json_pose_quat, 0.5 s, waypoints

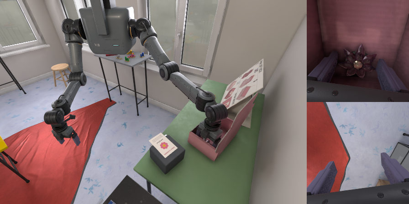R 575 -140 719, 0 0 -100, 0 100 0, 94. L 561 635 815, 0 0 -100, 75 66 0, 82. Base. Camera 1020 437 1420, -78 -11 -62, -13 99 -2
{"right": {"position": [0.575, -0.140, 0.719], "rotation": [0.000, 0.000, 1.000, 0.000], "gripper": 0.094}, "left": {"position": [0.561, 0.635, 0.815], "rotation": [0.000, 0.411, 0.912, 0.000], "gripper": 0.082}, "base": [0.000, 0.000, 0.000]}

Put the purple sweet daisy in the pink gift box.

{"right": {"position": [0.574, -0.141, 0.719]}, "left": {"position": [0.561, 0.635, 0.814], "rotation": [-0.001, 0.411, 0.912, 0.000], "gripper": 0.076}}
